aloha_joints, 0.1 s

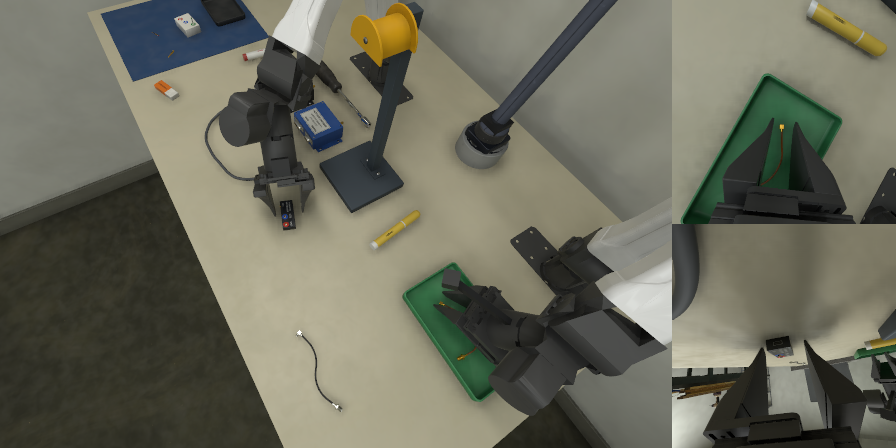R joints 23 22 109 16 60 -37, 441 -71 14, 23 64 -73, -94 35 1, 50. L joints -11 -5 141 44 64 100, 296 228 27, 8 -43 -90, -94 -33 7, 26. Camera 548 231 589, -27 -35 -90, -86 52 5
[-0.183, -0.089, 2.456, 0.773, 1.117, 1.737, 0.35, 0.402, 0.392, 1.907, 0.277, 1.047, -0.652, 0.67]

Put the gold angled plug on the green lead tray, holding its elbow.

[-0.145, -0.110, 2.383, 0.855, 1.120, 1.766, 0.59, 0.392, 0.364, 1.894, 0.356, 1.044, -0.670, 0.67]
